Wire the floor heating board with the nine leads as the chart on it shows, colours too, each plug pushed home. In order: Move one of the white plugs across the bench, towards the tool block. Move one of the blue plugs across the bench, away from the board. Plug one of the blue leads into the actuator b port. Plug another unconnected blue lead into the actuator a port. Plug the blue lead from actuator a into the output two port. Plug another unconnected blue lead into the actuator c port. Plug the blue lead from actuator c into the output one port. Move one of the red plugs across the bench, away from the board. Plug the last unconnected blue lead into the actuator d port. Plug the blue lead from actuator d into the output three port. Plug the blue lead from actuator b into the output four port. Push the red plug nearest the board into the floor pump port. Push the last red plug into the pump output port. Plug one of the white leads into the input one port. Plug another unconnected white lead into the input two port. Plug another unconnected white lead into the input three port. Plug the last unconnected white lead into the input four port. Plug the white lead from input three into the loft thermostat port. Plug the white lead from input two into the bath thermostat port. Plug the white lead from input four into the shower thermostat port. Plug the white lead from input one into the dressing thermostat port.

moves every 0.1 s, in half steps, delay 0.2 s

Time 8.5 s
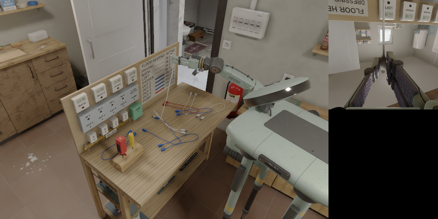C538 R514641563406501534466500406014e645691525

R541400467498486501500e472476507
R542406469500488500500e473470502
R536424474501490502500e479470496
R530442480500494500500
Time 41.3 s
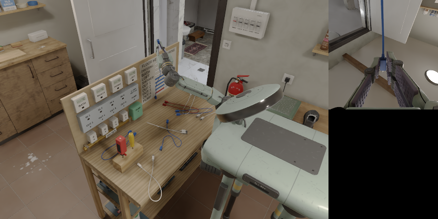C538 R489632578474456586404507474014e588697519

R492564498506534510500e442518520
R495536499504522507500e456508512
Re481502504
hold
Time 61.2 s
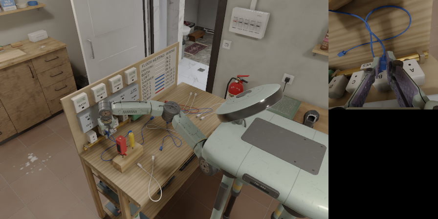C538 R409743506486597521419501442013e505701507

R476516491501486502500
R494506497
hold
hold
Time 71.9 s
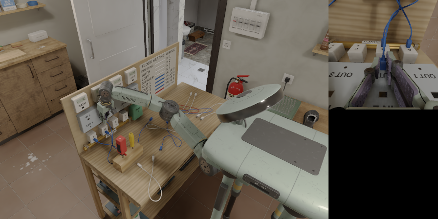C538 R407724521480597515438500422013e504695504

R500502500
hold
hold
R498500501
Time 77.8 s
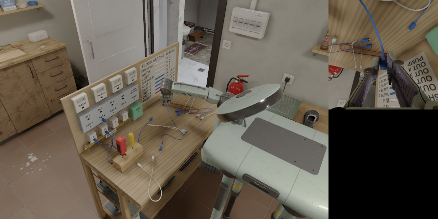C538 R503723569505582556400500509015e587688516

R495374499542496496500e492478491
R494376497540498497500e487490498
R494374497542498496500e486490499
R495376496542498496500e486490499
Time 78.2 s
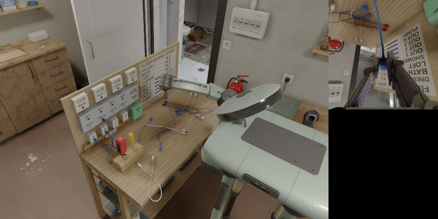C538 R502695569504562578400500506015e585682513

R495374496540498497500e490484494
R497376495538496498500e486486496
R496372493537496499500e483494503
R499378491534498499500e480494502
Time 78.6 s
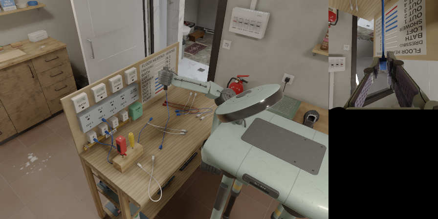C538 R501667568504536593400500504015e582679512

R501374490532498500500e476494502
R504376486528498500500e469500506
R507376484523498500500e461498509
R511384480515498498500e462486499
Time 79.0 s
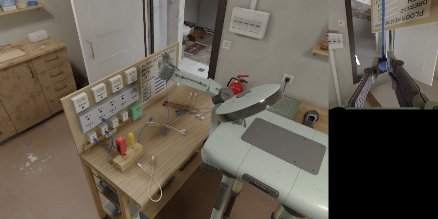C538 R500635565501509600400500501015e575677513

R518392476506498499500e457478493
R520416475e466478490
R516444479e479484492
R510472489e487494498
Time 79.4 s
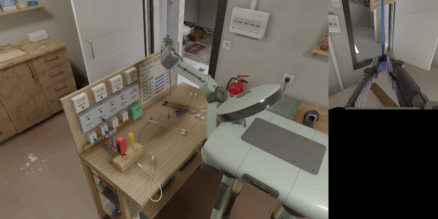C538 R503613561500501600400500500015e568674512

hold
hold
hold
hold
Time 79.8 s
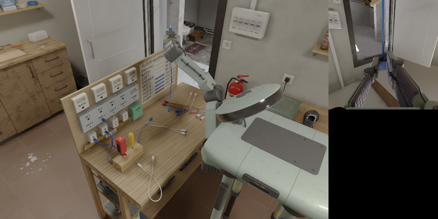C538 R506605558499500600400500499015e565672511

hold
hold
hold
hold
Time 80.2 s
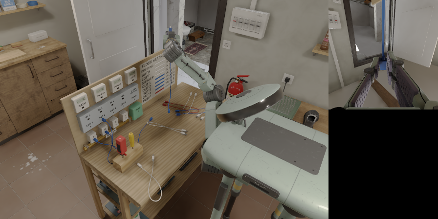C538 R505605558500500600400500500015e565672511

hold
hold
hold
hold
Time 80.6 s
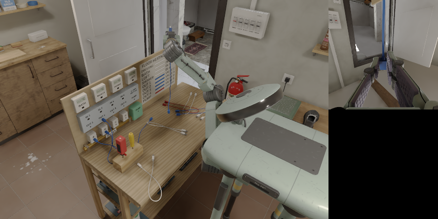C538 R505605558500500600400500500015e565672511

hold
hold
hold
hold
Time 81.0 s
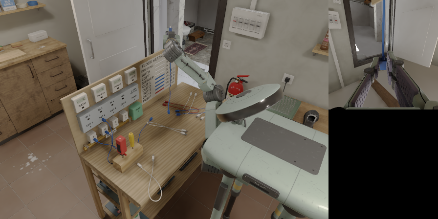C538 R505605558500500600400500500015e565672511

hold
hold
hold
hold
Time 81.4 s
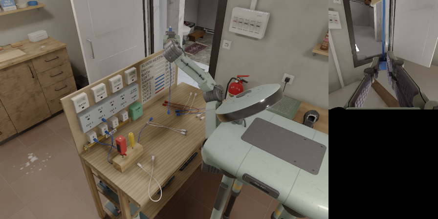C538 R505605558500500600400500500015e565672511

hold
hold
hold
hold
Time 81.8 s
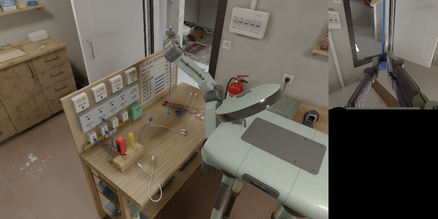C538 R505605558500500600400500500015e565672511

hold
hold
hold
hold
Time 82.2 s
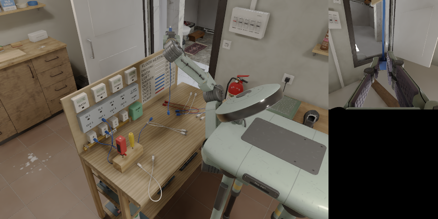C538 R505605558500500600400500500015e565672511

hold
hold
hold
hold
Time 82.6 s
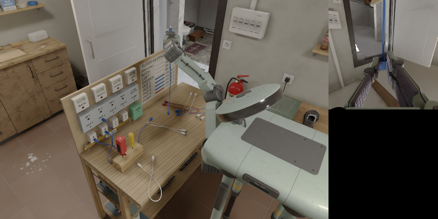C538 R505605558500500600400500500015e565672511

hold
hold
hold
hold
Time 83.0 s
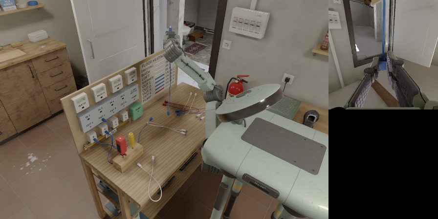C538 R505605558500500600400500500015e565672511

hold
R494520482500496500500
R487546466500492500500
R479572457493488500500
R474590451486484499500e500538523
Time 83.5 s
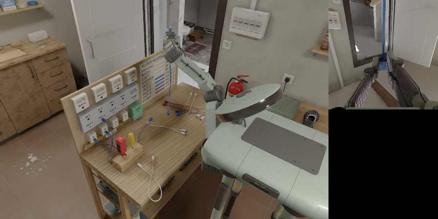C538 R505607556498500600400500498015e565673512

R467600447480478498500e495542524
R464606449475474496500e501536518
R459608454469472495500e511524510
R458608455467472491500e516520507
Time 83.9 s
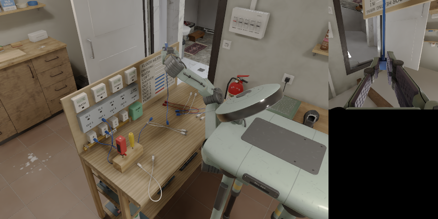C538 R499628544483510598401500483015e567684518

R455608459465470488500e529512502
R452608465467468487500e544500493
R450608469466468485500e549494488
R446612471464466482500e523512500
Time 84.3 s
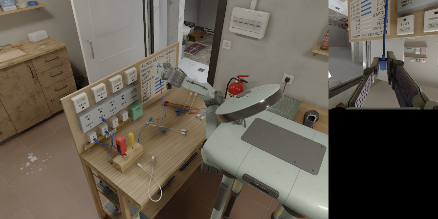C538 R489652535465533588407500463015e573686519

R443612478463466480500e487534517
R438608485465468479500e469540523
R435606492467470475500e473522513
R433602497471474475500e468516512
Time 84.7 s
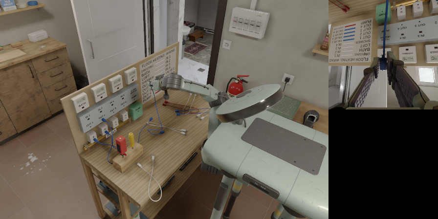C538 R479673530454556569417500444015e575690520

R433600504473476477500e449526516
R430596511474480476500e436532517
R428594516476484475500e424528512
R428592516480490477500e421524507
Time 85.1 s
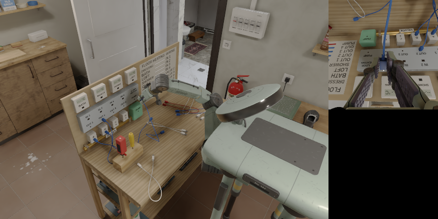C538 R462698530456580541432500427015e562697524

R429592518482496478500e418522502
R429592521483500480500e413526498
R428594516484500481500e415530494
R433598512489500485500e423534491
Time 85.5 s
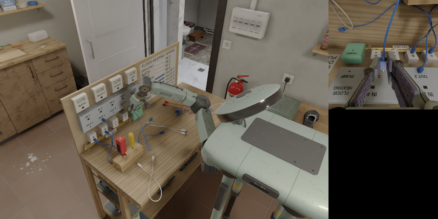C538 R446719534470592525436500423015e544702524

R439598503492500491500e438540492
R446592495e450542494
R458574495500500500500e465532495
R470550497
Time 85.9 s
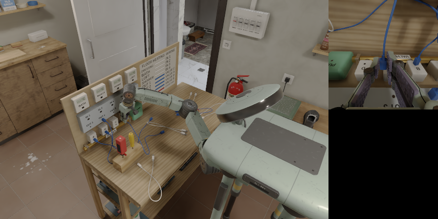C538 R432740535480597516436500423015e529711522

R484524500
R496506500
hold
hold
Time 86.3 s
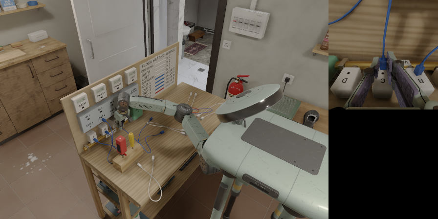C538 R427750534480597516437500423015e526714522

hold
hold
R498500504499500498500
R494500506498498497500
R491500505498498497500
